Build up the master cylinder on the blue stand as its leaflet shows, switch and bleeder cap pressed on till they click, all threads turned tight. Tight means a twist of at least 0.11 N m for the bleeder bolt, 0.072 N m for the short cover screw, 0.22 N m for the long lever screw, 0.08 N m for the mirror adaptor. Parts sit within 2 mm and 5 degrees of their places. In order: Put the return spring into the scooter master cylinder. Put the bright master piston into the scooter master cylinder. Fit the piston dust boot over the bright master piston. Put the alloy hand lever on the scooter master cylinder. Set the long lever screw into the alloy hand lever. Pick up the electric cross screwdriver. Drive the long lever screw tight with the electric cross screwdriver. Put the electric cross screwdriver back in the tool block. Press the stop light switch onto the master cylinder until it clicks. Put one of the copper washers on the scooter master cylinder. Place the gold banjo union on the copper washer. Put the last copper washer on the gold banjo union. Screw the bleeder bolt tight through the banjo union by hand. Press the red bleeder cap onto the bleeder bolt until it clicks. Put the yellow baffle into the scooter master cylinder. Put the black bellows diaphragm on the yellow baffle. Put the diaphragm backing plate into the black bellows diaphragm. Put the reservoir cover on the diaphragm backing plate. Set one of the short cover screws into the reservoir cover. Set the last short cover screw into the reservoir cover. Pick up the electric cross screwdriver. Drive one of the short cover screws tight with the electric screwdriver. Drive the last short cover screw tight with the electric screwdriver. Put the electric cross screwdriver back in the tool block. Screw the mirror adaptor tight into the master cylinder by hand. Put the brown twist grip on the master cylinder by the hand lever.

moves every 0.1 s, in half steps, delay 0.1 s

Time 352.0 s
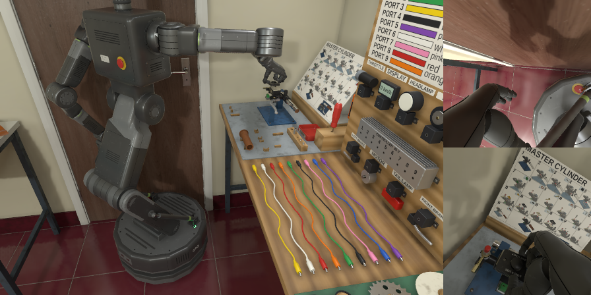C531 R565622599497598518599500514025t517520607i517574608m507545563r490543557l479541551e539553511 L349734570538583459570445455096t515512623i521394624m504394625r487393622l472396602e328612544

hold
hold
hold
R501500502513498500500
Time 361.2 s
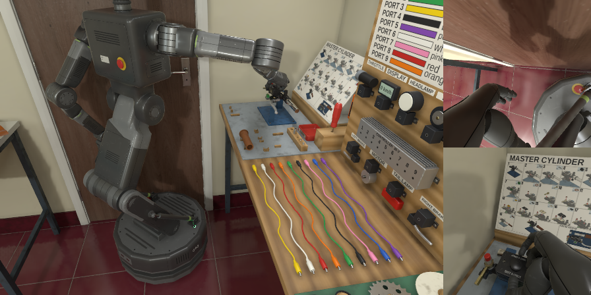C531 R567626600495583555599496516026t516518608i517573608m507545563r489543556l478541551e536559497 L349734570538583459570445454096t515512623i521394624m504394625r487393622l472396602e328612544

R500498504496498500500
R499498503492498502500
R502500504
R501502502495500503500
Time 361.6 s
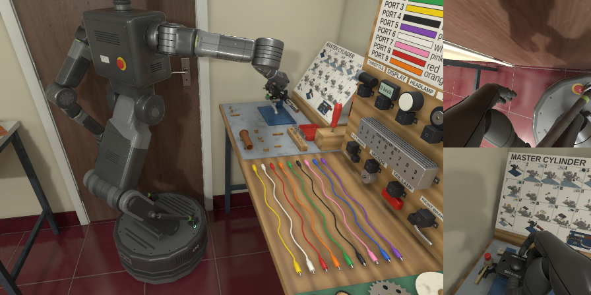C531 R567626600494585552599497516026t517518608i517573608m507545563r489543556l478541551e537559498 L349734570538583459570445455096t515512623i521394624m504394625r487393622l472396602e328612544

R501504502e502490504
R499504503e502494508
R500506504
hold
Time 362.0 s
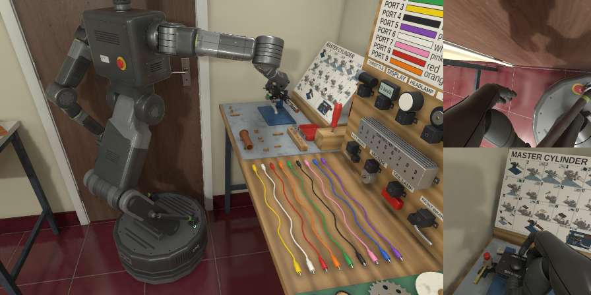C531 R567627600493586551599498516026t517518607i517573608m507545563r489543556l478541551e537557499 L349734570538583459570445454096t515512623i521394624m504394625r487393622l472396602e328612544

hold
R502506504
hold
R499508503
R499508503499500498500
hold
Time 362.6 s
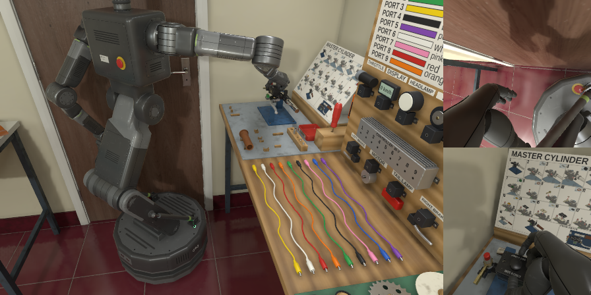C531 R567627600493586551599498516026t517518607i517573608m507545563r489543556l478541551e537558499 L349734570538583459570445454096t515512623i521394624m504394625r487393622l472396602e328612544

hold
R499500503
R499494503
R500488504
